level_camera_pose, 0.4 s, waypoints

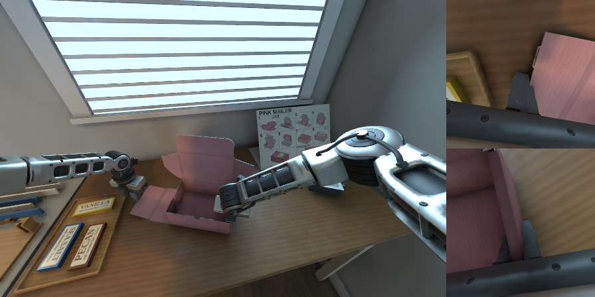R 35 527 310, 6 93 36, 99 0 -16, 9. L -354 535 373, 0 100 0, 99 0 -16, 0. Base. Camera 547, 0 59 80, 100 0 0
R509632328506593536599500484009 L411634343500600500599500484000 B500500500

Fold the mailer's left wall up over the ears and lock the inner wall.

R509634327506592538599500484008 L414627344503600499599497484000
